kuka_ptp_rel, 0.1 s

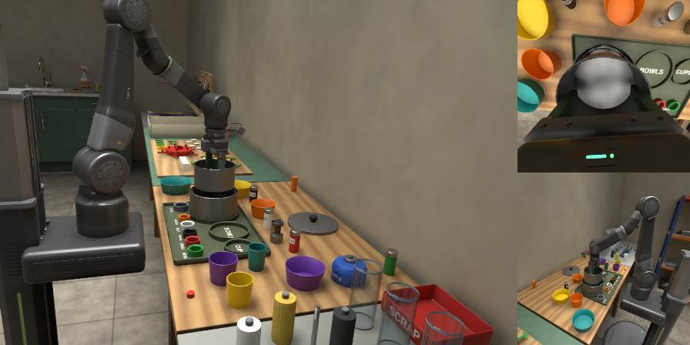R joints -28 20 107 0 54 18, 408 110 156, 0 0 -100, 17 -99 0, 99. Torso joints 480. Base. Camera 142 -1135 533, 31 91 -28, 95 -30 6

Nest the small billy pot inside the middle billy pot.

PTP_REL {A1 0.03, A2 0.06, A3 0.07, A4 0.00, A5 -0.13, A6 -0.03}
GRIP(100.8)
